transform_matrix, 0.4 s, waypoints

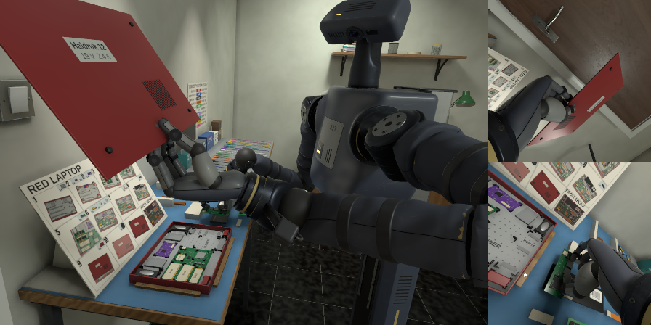R 406 -256 47, 0 0 -100, 97 -26 0, 17, tips 17 24 107, 17 67 108, 6 45 63, -10 43 56, -22 41 51. L 482 321 443, 49 -14 86, -86 3 50, 0, tips 14 -41 123, 20 -54 125, 2 -50 125, -12 -48 119, -28 -53 108. Base. Camera 416 723 522, -11 -95 -29, -99 10 4
right matrix: 0.257 0.966 0.004 0.406 0.966 -0.257 -0.003 -0.256 -0.002 0.005 -1.000 0.047; gripper: 0.017; thumb: 0.017 0.024 0.107; index: 0.017 0.067 0.108; middle: 0.006 0.045 0.063; ring: -0.010 0.043 0.056; little: -0.022 0.041 0.051
left matrix: 0.091 -0.865 0.494 0.482 0.990 0.027 -0.135 0.321 0.104 0.502 0.859 0.443; gripper: 0.000; thumb: 0.014 -0.041 0.123; index: 0.020 -0.054 0.125; middle: 0.002 -0.050 0.125; ring: -0.012 -0.048 0.119; little: -0.028 -0.053 0.108
base: 0.000 0.000 0.000

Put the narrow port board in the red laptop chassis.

right matrix: 0.255 0.967 0.004 0.434 0.967 -0.255 0.000 -0.182 0.001 0.004 -1.000 0.037; gripper: 0.002; thumb: 0.017 0.027 0.105; index: 0.018 0.060 0.105; middle: 0.006 0.045 0.062; little: -0.021 0.041 0.052
left matrix: 0.092 -0.866 0.492 0.482 0.990 0.028 -0.136 0.321 0.104 0.499 0.860 0.444; thumb: 0.016 -0.080 0.100; index: 0.019 -0.031 0.113; middle: 0.005 -0.038 0.118; ring: -0.012 -0.045 0.117
